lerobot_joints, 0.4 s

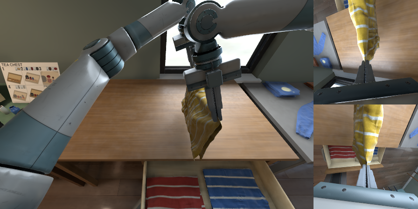R joints 120 31 -100 124 132 -103 92, 373 -190 1122, -29 -35 -89, 0 -93 36, 3. L joints 95 -6 -69 56 86 -88 63, 712 -189 1122, 13 -36 -92, 0 93 -36, 2. Torso joints 686. Base. Head 0 45. Camera 138 -1 1413, 70 0 -71, 0 -100 0
{"right_j1.pos": 120.4, "right_j2.pos": 31.2, "right_j3.pos": -99.7, "right_j4.pos": 123.8, "right_j5.pos": 131.9, "right_j6.pos": -102.7, "right_j7.pos": 92.4, "right_grip.pos": 2, "left_j1.pos": 95.4, "left_j2.pos": -5.6, "left_j3.pos": -68.5, "left_j4.pos": 55.8, "left_j5.pos": 85.8, "left_j6.pos": -88.0, "left_j7.pos": 63.0, "left_grip.pos": 2, "t1.pos": 685.5, "forward.pos": 0.0, "left.pos": 0.0, "turn_left.pos": 0.0, "pan.pos": 0.1, "tilt.pos": 45.1}

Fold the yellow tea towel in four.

{"right_j1.pos": 126.7, "right_j2.pos": 37.3, "right_j3.pos": -110.4, "right_j4.pos": 128.2, "right_j5.pos": 132.0, "right_j6.pos": -103.8, "right_j7.pos": 87.1, "right_grip.pos": 1, "left_j1.pos": 94.0, "left_j2.pos": -10.9, "left_j3.pos": -67.8, "left_j4.pos": 54.0, "left_j5.pos": 84.3, "left_j6.pos": -82.0, "left_j7.pos": 66.0, "left_grip.pos": 0, "t1.pos": 685.5, "forward.pos": 0.0, "left.pos": -0.1, "turn_left.pos": 0.0, "pan.pos": 0.1, "tilt.pos": 44.9}
